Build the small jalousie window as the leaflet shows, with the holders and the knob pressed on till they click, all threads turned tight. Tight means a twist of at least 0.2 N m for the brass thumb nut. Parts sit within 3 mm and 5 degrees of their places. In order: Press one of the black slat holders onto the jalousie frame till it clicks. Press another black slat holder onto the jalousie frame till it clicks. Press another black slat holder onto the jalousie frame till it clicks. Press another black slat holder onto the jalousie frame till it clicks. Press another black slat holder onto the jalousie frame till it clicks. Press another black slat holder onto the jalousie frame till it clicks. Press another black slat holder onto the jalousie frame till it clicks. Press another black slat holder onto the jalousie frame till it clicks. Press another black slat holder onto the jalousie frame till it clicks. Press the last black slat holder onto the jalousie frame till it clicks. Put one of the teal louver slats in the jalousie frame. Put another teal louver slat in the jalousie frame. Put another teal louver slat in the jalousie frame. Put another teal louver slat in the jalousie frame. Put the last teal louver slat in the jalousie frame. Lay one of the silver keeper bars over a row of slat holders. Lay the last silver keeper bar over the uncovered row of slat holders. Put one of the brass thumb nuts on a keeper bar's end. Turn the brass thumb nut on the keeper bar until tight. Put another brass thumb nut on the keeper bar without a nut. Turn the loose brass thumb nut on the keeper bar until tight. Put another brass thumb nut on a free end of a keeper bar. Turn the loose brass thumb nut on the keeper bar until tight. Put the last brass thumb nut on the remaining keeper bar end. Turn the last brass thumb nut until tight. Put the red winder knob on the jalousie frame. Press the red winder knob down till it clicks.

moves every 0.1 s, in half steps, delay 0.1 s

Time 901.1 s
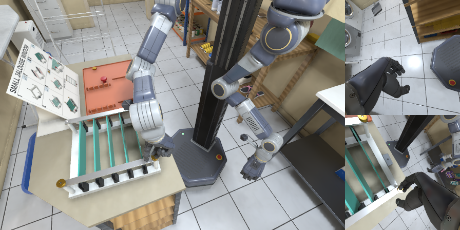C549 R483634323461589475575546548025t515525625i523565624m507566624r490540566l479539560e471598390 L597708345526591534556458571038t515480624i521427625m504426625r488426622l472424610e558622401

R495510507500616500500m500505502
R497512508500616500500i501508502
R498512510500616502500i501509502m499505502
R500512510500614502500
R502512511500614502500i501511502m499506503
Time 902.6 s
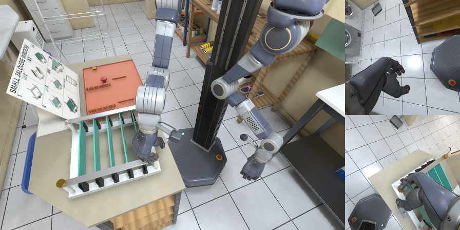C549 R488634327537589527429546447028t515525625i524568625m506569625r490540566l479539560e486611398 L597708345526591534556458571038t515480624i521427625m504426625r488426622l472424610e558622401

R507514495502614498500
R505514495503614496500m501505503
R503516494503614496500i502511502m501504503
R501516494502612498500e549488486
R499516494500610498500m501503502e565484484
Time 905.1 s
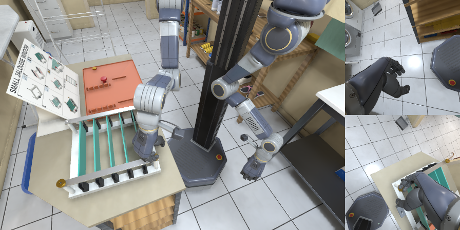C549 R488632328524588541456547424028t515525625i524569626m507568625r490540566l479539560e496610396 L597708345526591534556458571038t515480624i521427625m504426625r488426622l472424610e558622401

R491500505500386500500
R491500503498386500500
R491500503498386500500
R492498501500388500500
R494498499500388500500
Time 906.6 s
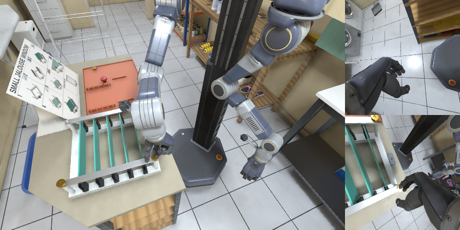C549 R484633322475588460546547575028t515525625i524569626m507568625r490540566l479539560e479601390 L597708345526591534556458571038t515480624i521427625m504426625r488426622l472424610e558622401

R504502501500412500500e439468500
R501510504500458498500
R502514502500494498500e484492501
R502514502500514500500e488492498
R500514500500542500500e482486497
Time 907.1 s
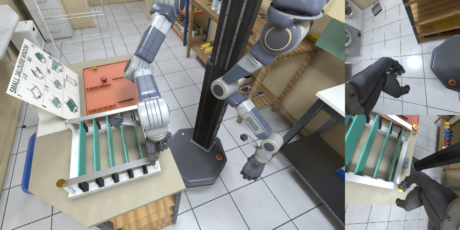C549 R485634322497588453505547588027t515525625i524566625m506568625r490540566l479539560e468596390 L597708345526591534556458571038t515480624i521427625m504426625r488426622l472424610e558622401

R496512499500582500500e488488498
R494510499500608500500i500505501m500503501e502502502
R494510501498616500500i500506501
R493510503498616500500i500507501m500504502
R495510505498616500500
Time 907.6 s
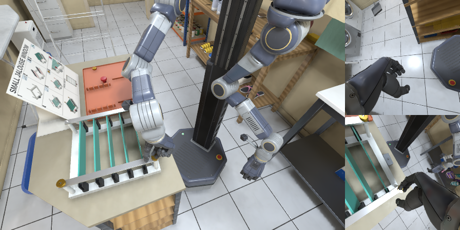C549 R482635323461589475574546548025t515525625i523565624m506566624r490540566l479539560e468596390 L597708345526591534556458571038t515480624i521427625m504426625r488426622l472424610e558622401

R497510508500616502500i500508502m500505503
R499510508500616502500i501508502
R499510508500616502500i501509502m500506503
R500510510500616502500i501510502
R502512511500618502500m500507503
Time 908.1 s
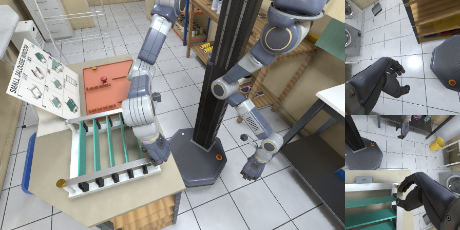C549 R482634327459589522578546458026t515525625i523565625m506566625r490540566l479539560e471602394 L597708345526591534556458571038t515480624i521427625m504426625r488426622l472424610e558622401

R505512509502618500500i501511502
R507512509502616500500
R507512507502616500500i502512502m500508502
R509512508502616500500i502512502
R509512506504616501500i502513502m501508502
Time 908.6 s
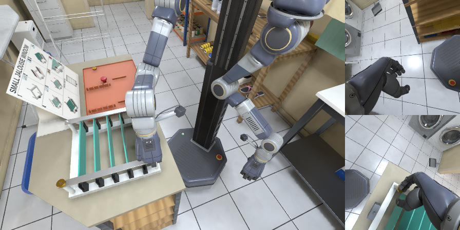C549 R485634329500589546501546411027t515525625i523566625m506567625r490540566l479539560e476608398 L597708345526591534556458571038t515480624i521427625m504426625r488426622l472424610e558622401

R510512504504616501500
R510514502502616498500i503513502e526512504
R510514500502616498500e526508500
R508514499504616499500m500505503
R506516499504616499500
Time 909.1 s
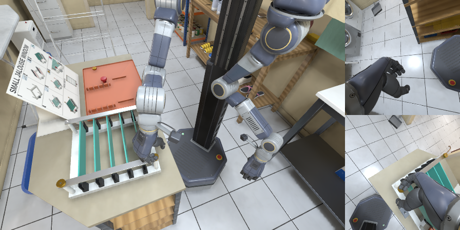C549 R488634326541589521423546456029t515525625i524568626m507571625r490540566l479539560e483610398 L597708345526591534556458571038t515480624i521427625m504426625r488426622l472424610e558622401

R506516499502618498500
R506520499503616496500m500503502
R504526501503610496500
R502530500503606496500m500502502
R502530500503604496500e544496491
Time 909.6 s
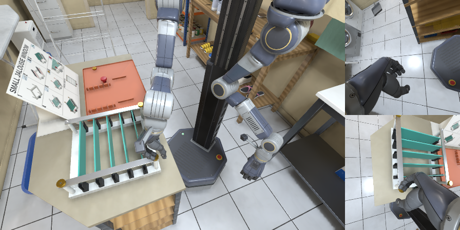C549 R488634323541588479419547536028t515525625i524567625m507569625r490540566l479539560e490609395 L597708345526591534556458571038t515480624i521427625m504426625r488426622l472424610e558622401

R504530501503584496500m499504503e548496494
R506528501503544496500i502515502m499506503e531500499
Rm499507503
Ri502517502
Rm499508504
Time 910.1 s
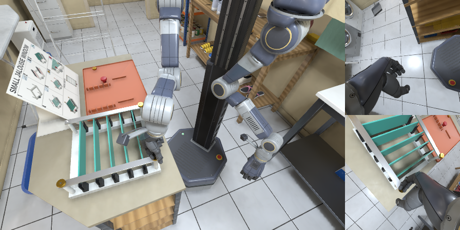C549 R487635322528588463445547569025t515525625i523565625m506566624r490540566l479539560e498607392 L597708345526591533556458571038t515480624i521427625m504426625r488426622l472424610e558622401

R506518499t500506500i501502502m500498502e522504504
R506506499498502498500i501499501m500497501e561494496
R508498503500502498500t500506499i500497500m500496500e578484495
R508488503t500506500i500494500m500494500e558480493
R505484507502482502500t501508498i499495499m500495498l500500499e533486495
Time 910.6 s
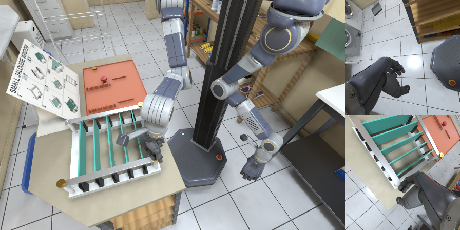C549 R488633321529588463445547569015t515532624i524563625m506562625r490540566l479539560e510604390 L597708345526591534556457571038t515480624i521427625m504426625r488426622l472424610e558622401

R502490511507440507500t501508498i499496499m500496498r500500498l500500498e508500503
R500498512510408514500t500504499i500497499m500497499r499500500l501500500
R498504510507398517500t501516494i499491497m500491497r500500498l501500499
R499504508503396517500t503527486i498485494m499486493r500500497l501500497
R501504508501394518500t500498501i500501501m500501501r500500501l500500501
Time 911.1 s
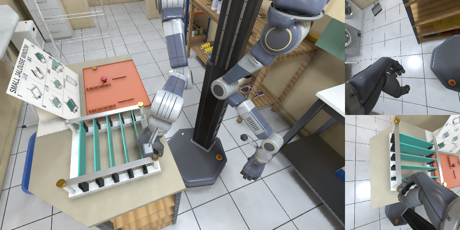C549 R488633325534594496407534510000t516546620i523554623m506552622r490540564l479539558e507608395 L597708345526591534556458571038t515480624i521427625m504426625r488426622l472424610e558622401

R499504508497394518500t499488504i501505502m500507503
R497504508495396517500r500500502l500500502
R497502508491396517500r500500501l500500501
R495502505488394514500
R495502503484394510500
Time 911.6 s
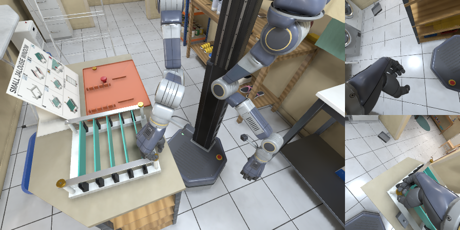C549 R487634326514598514431519430009t515535624i524559625m506559625r490540566l479539559e502616404 L597708345526591534556458571038t515480624i521427625m504426625r488426622l472424610e558622401

R496502501483396507500
R496502501481396505500
R498502500482394501500
R498506500484414497500
R498518500490456498500
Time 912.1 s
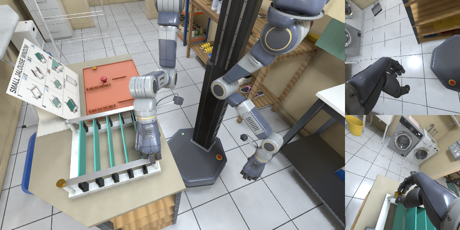C549 R485635325500600501526501403010t515535624i524559625m506559625r490540566l479539560e492621414 L597708345526591534556458571038t515480624i521427625m504426625r488426622l472424610e558622401

R500526502
R501526504
R501530506504514499500t500501500
R501534504504540499500m500502501
R499536504504560499500t502507498i499497499m500499500r500500499l500500499
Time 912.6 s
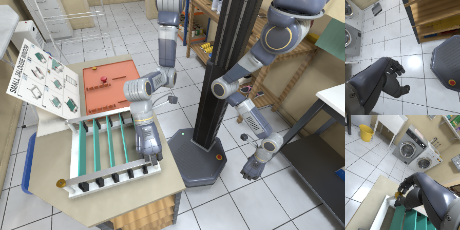C549 R486637325500600497518498402010t513534624i524559625m506558624r490540566l479539560e493623416 L597708346526591533556458571038t515480624i521427625m504426625r488426622l472424610e558622401

R499536506506568499500t504513496i499494498m500496499r500500497l501500497
R499534506506570499500t506520494i498491497m500492498
R499534504505568497500t507523491i498491496m499491497r500500497
R499534504505568497500m499491497r500500497l501500497
R499534506505570497500t508521493i498492497m499492498e525498494
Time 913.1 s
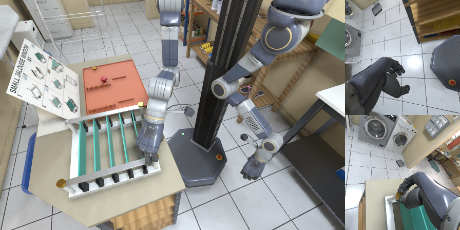C549 R486637325500600497464498407006t508536623i523556624m506558623r490540563l479539557e497624419 L597708346526591533556458571038t515480624i521427625m504426625r488426622l472424610e558622401

R499532506504558499500t509519494i499493498m500493499r500500497
R499532508504532499500t509517495i499495498m500493499r500500497l500500498
Rt510514496i500497499m500494499l500500498
Rt510510497i500499499m500496500r500501498l500501498
Rt510507499i500501500m500497501r500501498
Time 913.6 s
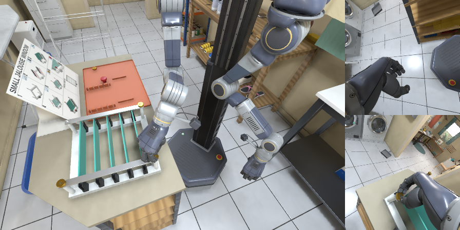C549 R486637324499600497437497422005t506536623i523554624m507559623r490540558l479539553e501623416 L597708345526591534556458571038t515480624i521427625m504426625r488426622l472424610e558622401

R501526508t510505499i500502500m499498501r500501499
R501512508507504497500t509498501i500507501m499504502r500500502l500500502
R501496508t509489502i501514502m500510503r500500506l500499505
R499478508t507485501i500516501m500512502
R492458511t502486501m500513502
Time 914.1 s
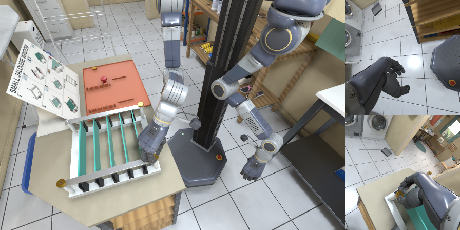C549 R486636325500600501436500423018t514531624i524564625m506564625r491540561l479539555e501622415 L597708345526591534556457571038t515480624i521427625m504426625r488426622l472424610e558622401

R481448519t500493500i500505500m500506500r500500502l500500502
R458462536r500500502l500500502
R426488559m500499500
R403508575r499500502l500500502
R395514582
